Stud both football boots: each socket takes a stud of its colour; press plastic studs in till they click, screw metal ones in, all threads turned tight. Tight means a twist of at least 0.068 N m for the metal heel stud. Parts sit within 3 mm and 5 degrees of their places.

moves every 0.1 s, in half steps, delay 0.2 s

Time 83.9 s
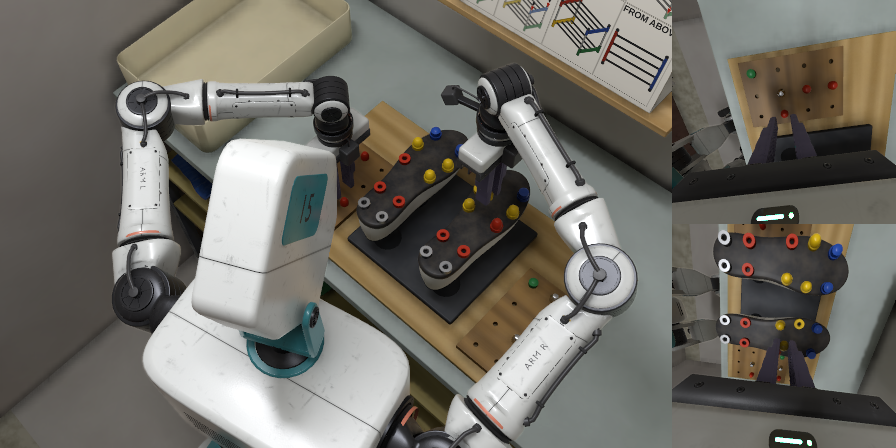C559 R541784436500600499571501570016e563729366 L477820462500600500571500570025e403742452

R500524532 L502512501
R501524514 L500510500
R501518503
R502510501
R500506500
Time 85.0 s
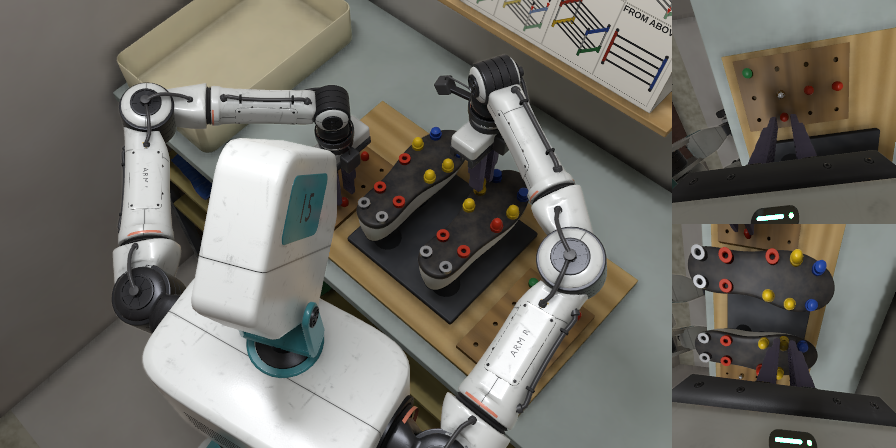C559 R540790444500600500571500570016e559733371 L477823462500600500571500570025e404743453

R500512500 L500516500
R500510500 L500516500
R500510500 L500516500
R500512500 L500514500
R500514500 L500512500
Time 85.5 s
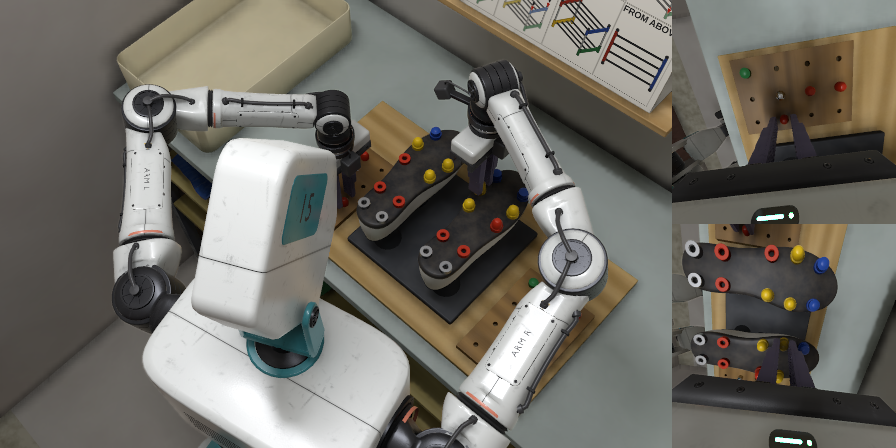C559 R540793444500600500571500570016e559734371 L477827462500600500571500570025e404744453

R500518500e501500498 L502508501
R500522500 L502508501
R500528500
R500532500 L502504501
R502534501 L501504503
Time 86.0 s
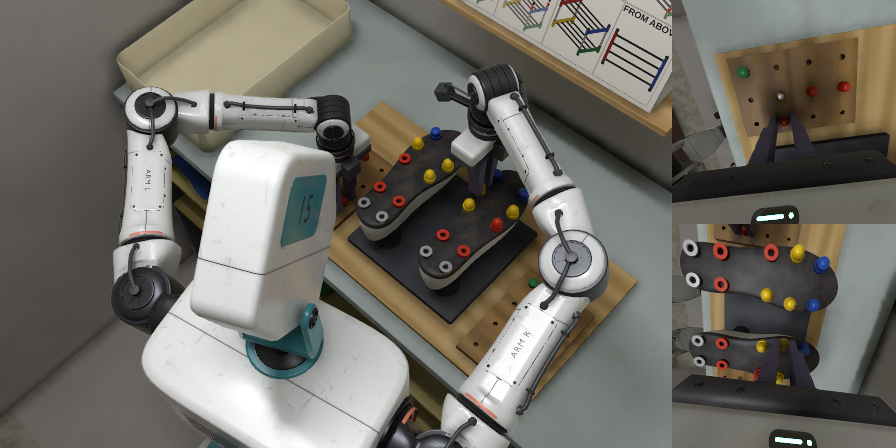C559 R540794444500600501571499570016e560734371 L477829462500600500571500570025e404746453

L501504503
R502528501
R502520501
R500514500
R500508500
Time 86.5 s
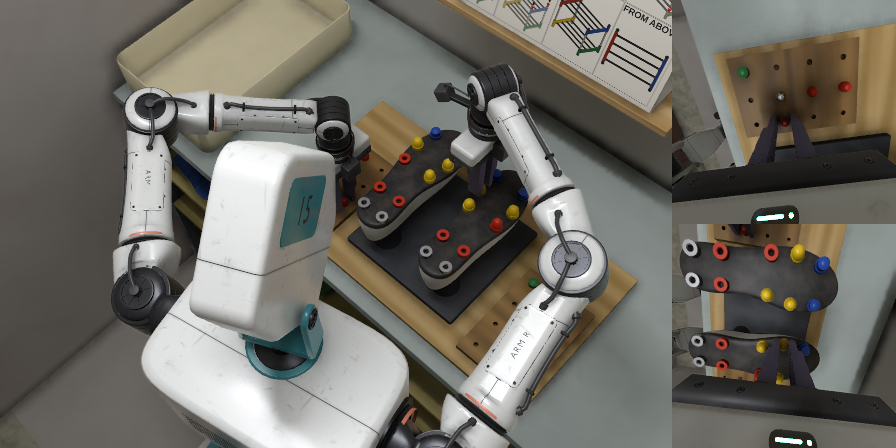C559 R540794444500600501571499570016e560734371 L477830462500600500571500570025e404746453

R500504500
R502500501
R502496501
R500494500
hold
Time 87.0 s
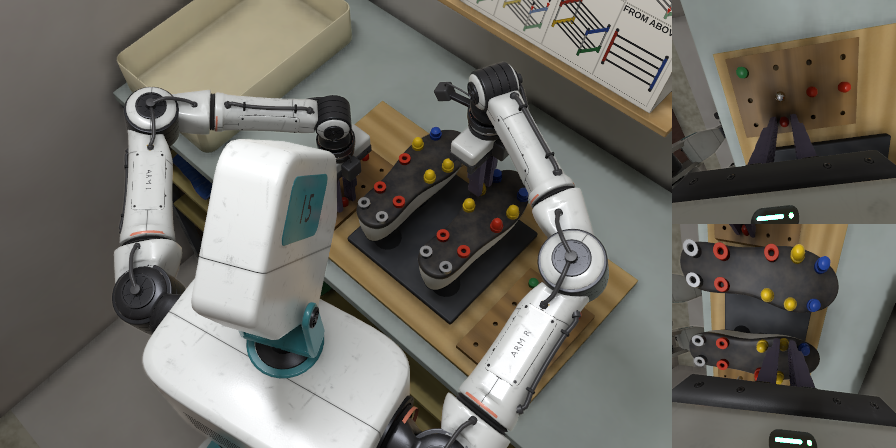C559 R540794444500600500571500570016e559734371 L477830462500600500571500570025e404746453

hold
R500494500500500500510 L500500500500500500475
R502494501500500500509
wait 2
R498502499
hold
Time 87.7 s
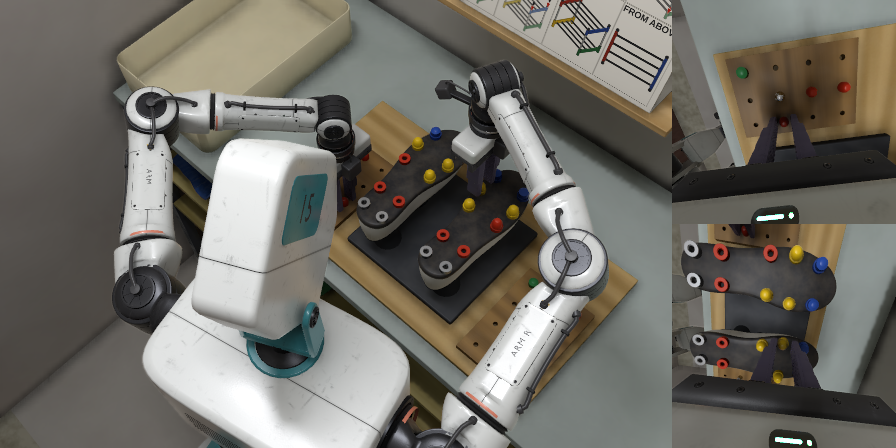C559 R540793444500600500571500570026e559734371 L477829462500600500571500570017e404746453

R500498500 L500498500
R500490500 L500494500
R499476497 L500484500
R502464492 L500474500
R509462477 L500466500
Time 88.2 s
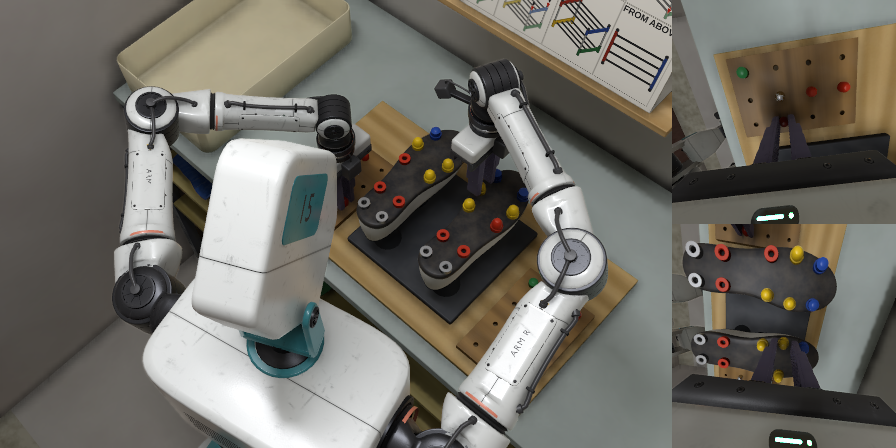C559 R540791444500600500571500570025e559733371 L477829462500600500571500570016e404745453

R515470455 L500458500e500476496
R520482433e549482443 L501450498
R528492417e558486428 L500442500
R530498409 L500436500
R530500404 L500434500
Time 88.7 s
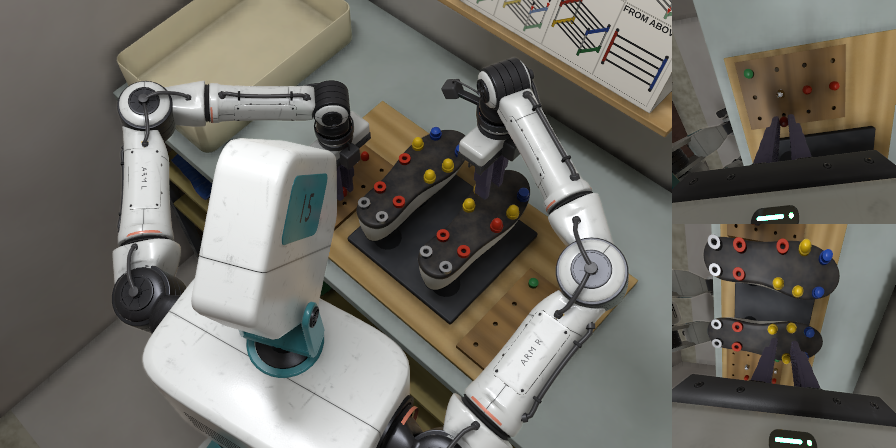C559 R544783432500600501571499570025e569728359 L477817462500600500571500570016e403739452

R531500403 L504434500
R531502403 L510434499
R531502403e538508411 L516436500e521468492
R531504403e532510410 L525438501
R530512404 L532442500
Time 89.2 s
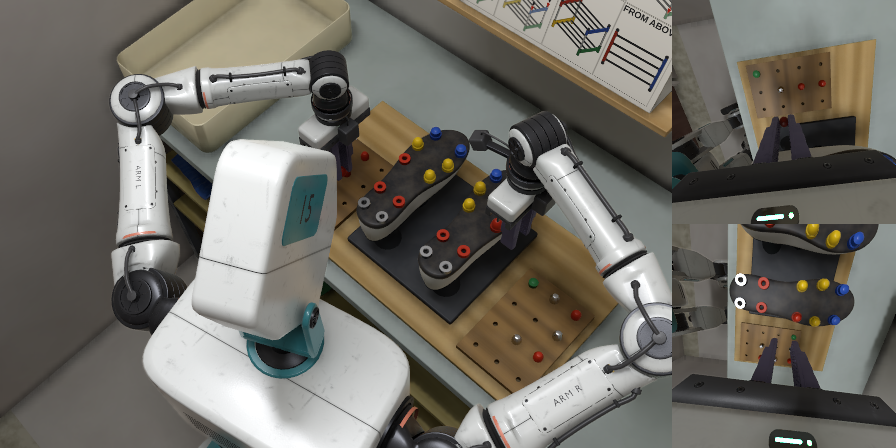C559 R552784406500600501571499570025e582730335 L478799462500600500571500570016e405732450

R530528409 L544450500
R526548420 L553462501
R521570436 L560472500
R516584454 L562482501
R510588471 L562492501
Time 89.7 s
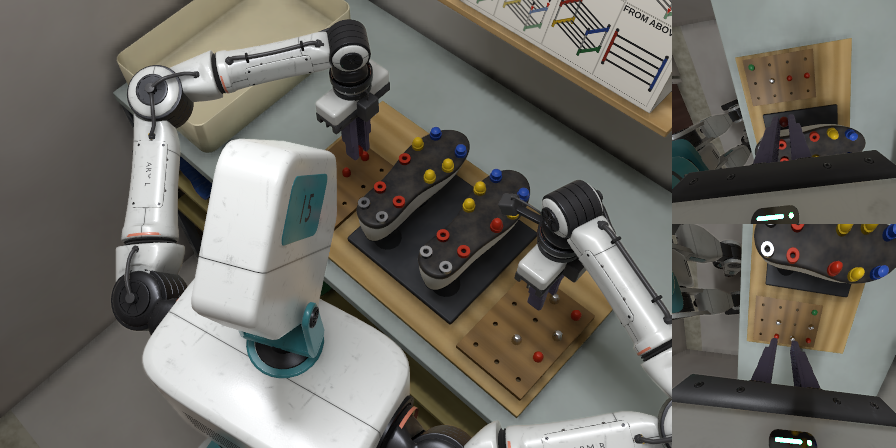C559 R560792382500600501571499570025e588739312 L490786462499600500571501570016e419727447

R504584486e503526483 L557500501
R501578494e501518494 L550508501
R501564498 L538514502
R500552500 L525520501
R500540500 L513522501e510504499
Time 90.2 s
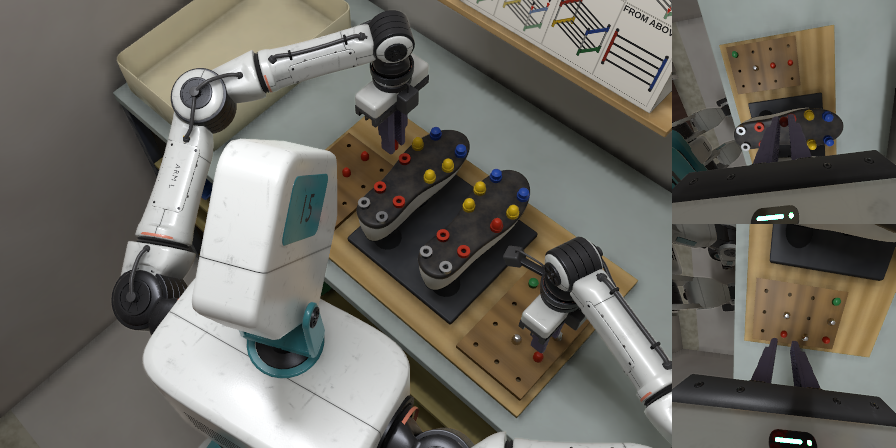C559 R562814377500600500571500570025e590747307 L505785462499600500571501570016e434728444

R500530500 L504520500
R500520500 L500512500
R500510500 L499508502
R500504500 L500504500
R500502500
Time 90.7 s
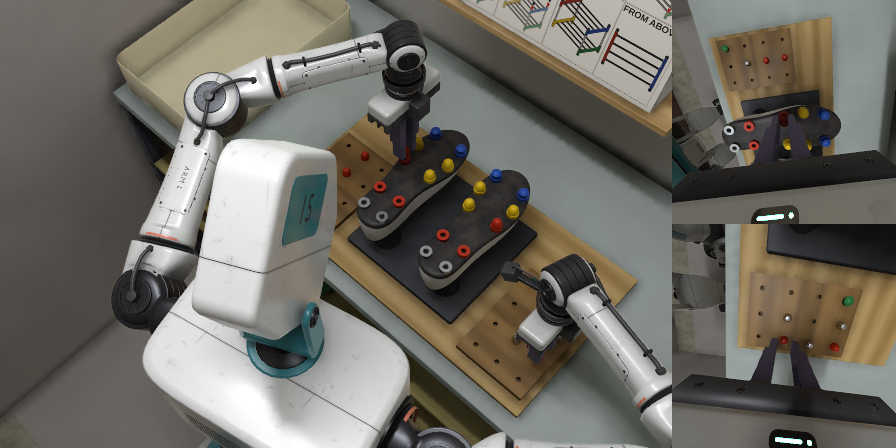C559 R562823377500600500571500570025e590749307 L507789462500600500571500570016e435730445

hold
hold
R499502502 L500504500
R499506502 L500510500
R500512500 L497512501
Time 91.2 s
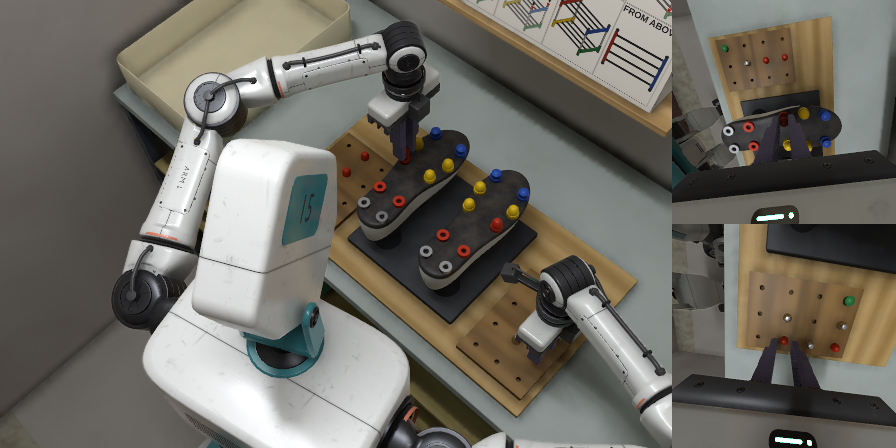C559 R562823377500600500571500570025e590750307 L508790462500600500571500570016e435730445

R500514500 L499510502
R500516500 L500510500
R500516500 L501512498
R500514500 L500514500
R500510500 L500512500
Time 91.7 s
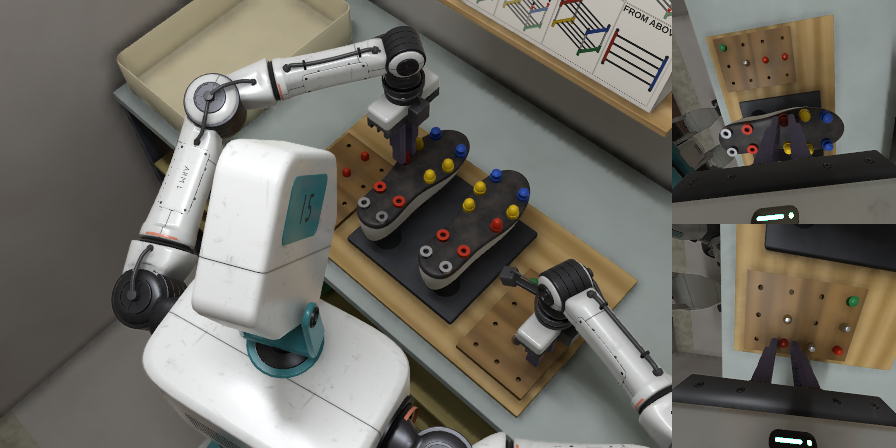C559 R561827377500600500571500570025e590751308 L507793462500600500571500570016e434731445

R502508501 L500518500
R502508501 L500524500
L500530500
R500504500 L498532499
R499504502 L498534499
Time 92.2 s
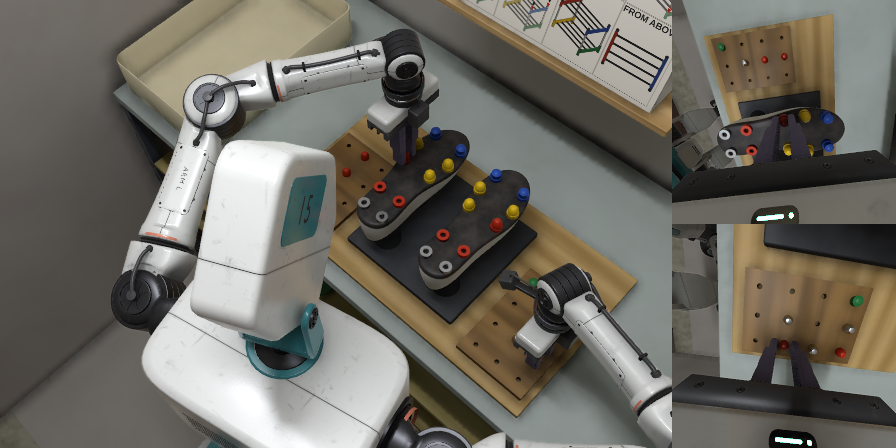C559 R561829377500600500571500570025e590751308 L507793462500600501571499570016e434732446

R501504503
L498528499
L498522499
L498514499
L498508499
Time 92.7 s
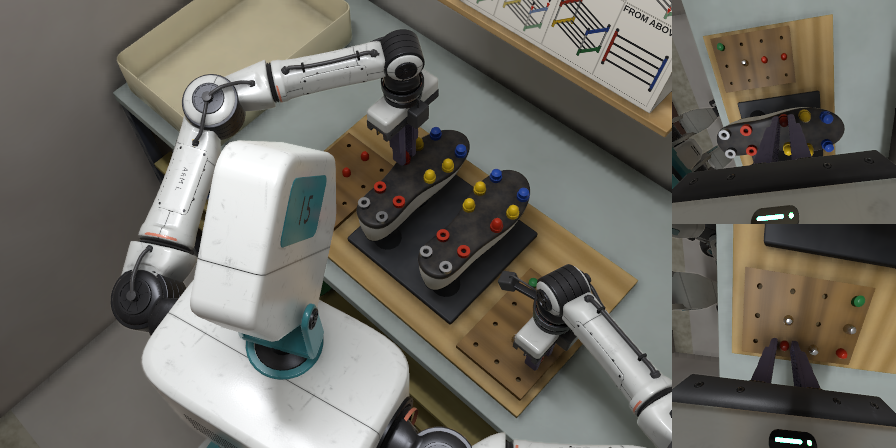C559 R561830377500600500571500570025e590752308 L508793462501600501571499570016e434732446

L498504499
L498502499
L498498499
L498496499
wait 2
R500500500500500500475 L498496499499500502510
L498496499499500502509
hold
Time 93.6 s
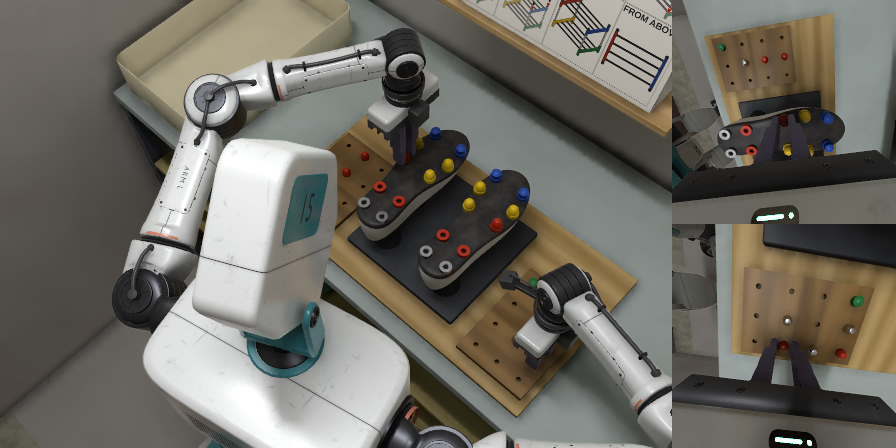C559 R562830377500600500571500570025e590752308 L508793462500600500571500570016e434732446

hold
hold
hold
R500496500 L500498500
R500488500 L500492500
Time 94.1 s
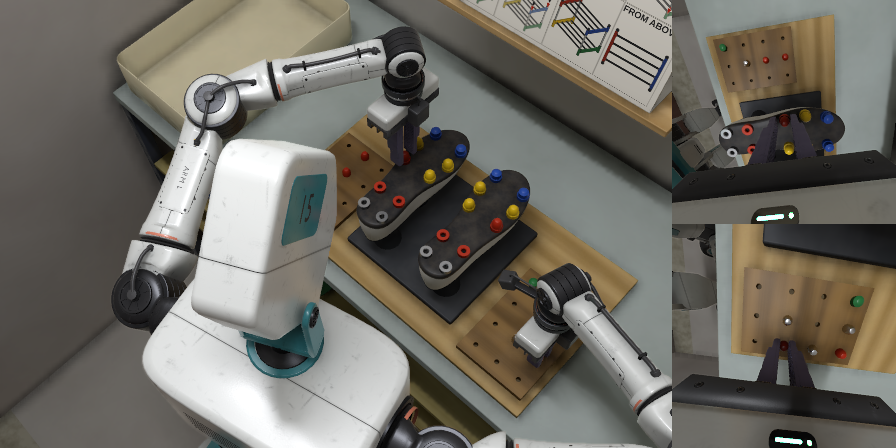C559 R562830377500600500571500570015e590752308 L507793462499600500571501570025e435732445

R500476500 L500482500e501486494
R499462497 L500472500
R500446500 L492466507
R500432500 L477468512
R499420502e496470502 L461476523
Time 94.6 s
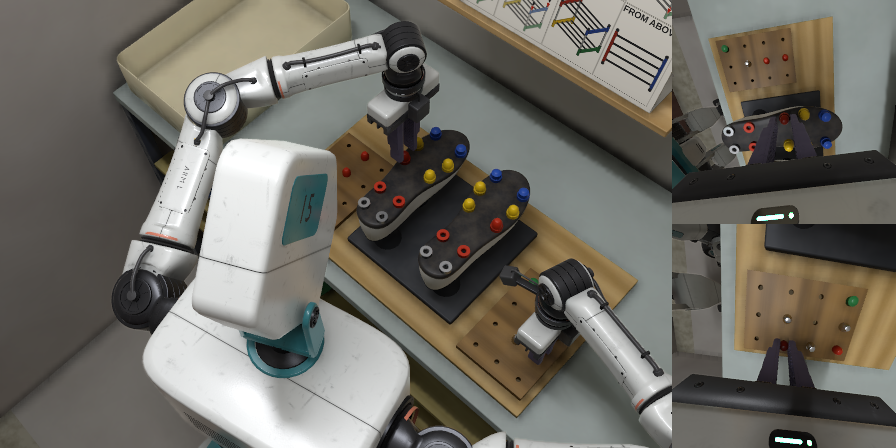C559 R561823377500600500571500570015e590749307 L507788462499600500571501570025e435729444

R496410502e495466509 L449486533
R492404509e494462518 L441498537
R484402519e494458531 L438510538
R469410533e491454551 L439520536
R455424550e486452571 L442532536
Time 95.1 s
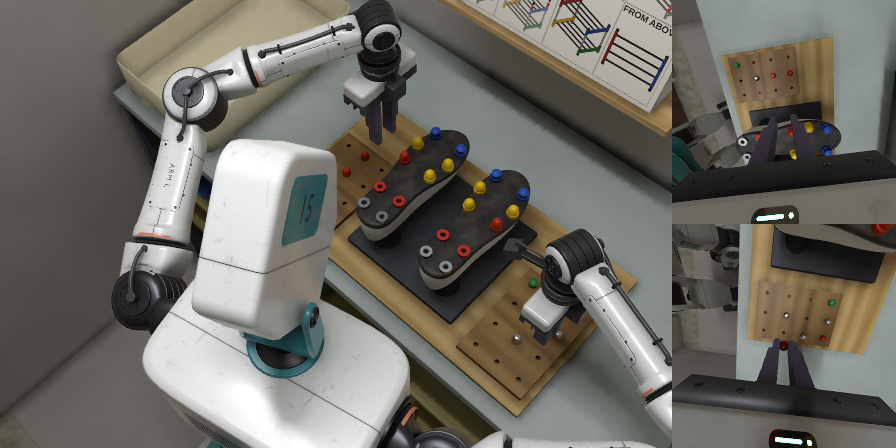C559 R560799378500600500571500570015e589740310 L495784470500600500571501570025e423728447

R445446563e479452583 L450544531
R437468572 L458554524
R430486577 L468562519
R429496579 L478570515e479526508
R431502578 L485570510e484524507
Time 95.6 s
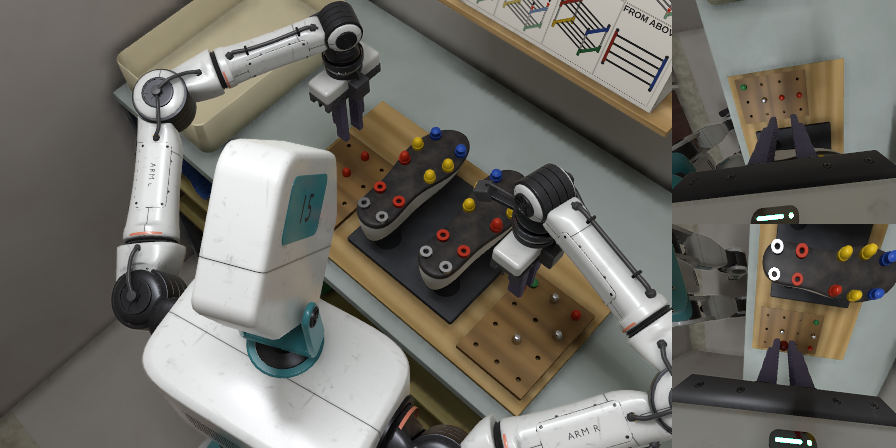C559 R546784394500600499571500570015e582729333 L481795478499600500571501570025e411735451

R436502574 L493568505e490524506
R440502567 L497564501
R447504559 L500558500
R455508550e463494548 L500548500
R466516538 L500538500
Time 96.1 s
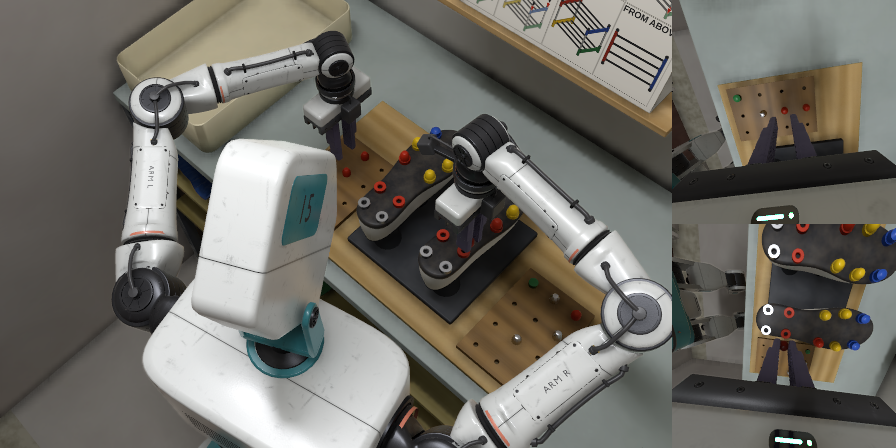C559 R528784413500600499571500570015e571725355 L478814480499600500571501570025e409741452

R480522523 L500528500
R491524511 L500520500
R498520503 L500514500
R500512500 L500508500
R501506498 L500504500
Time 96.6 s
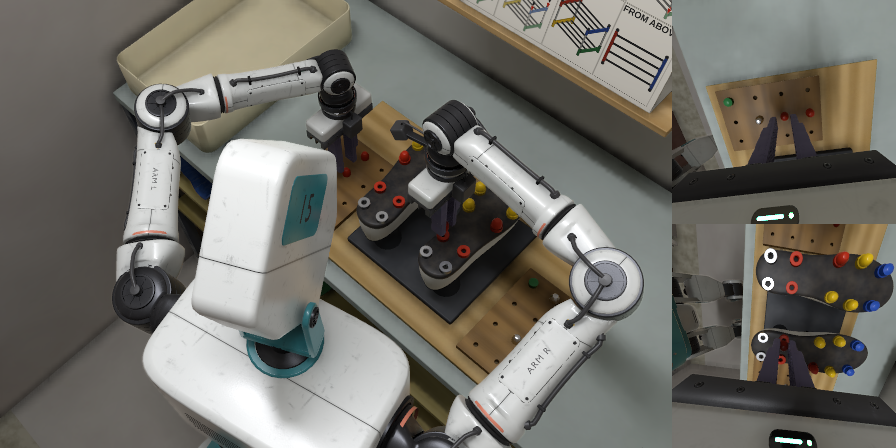C559 R522789421500600500571500570015e567727360 L478822480499600500571501570025e409745453

hold
R500500500
hold
hold
R500504500 L500502500
R500510500 L500506500
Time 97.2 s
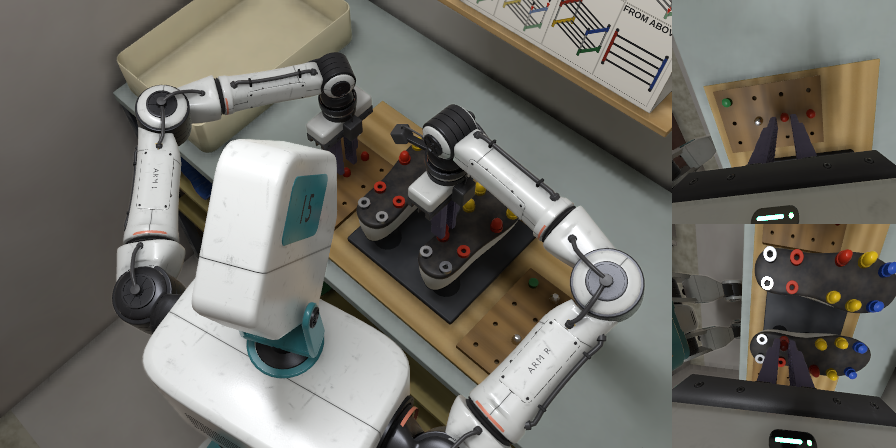C559 R522790421500600500571500570015e567727360 L478823480499600500571501570025e409745453

R500512500 L500512500
R500512500 L500516500
R500512500 L500516500
R500512500 L500516500
R502514501 L500514500
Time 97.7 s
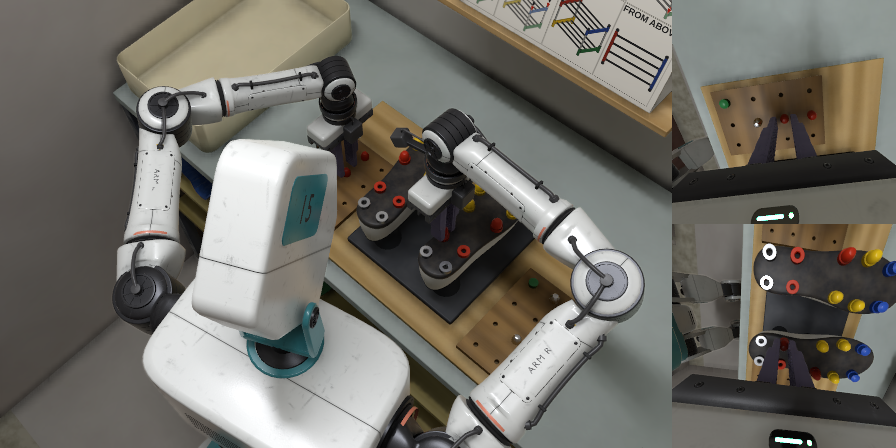C559 R522792421500600500571500570015e567728361 L478826480499600500571501570025e409747453

R502522501 L502512501
R500520500 L502508501
R500526500 L500508500
R500528500
L501506503
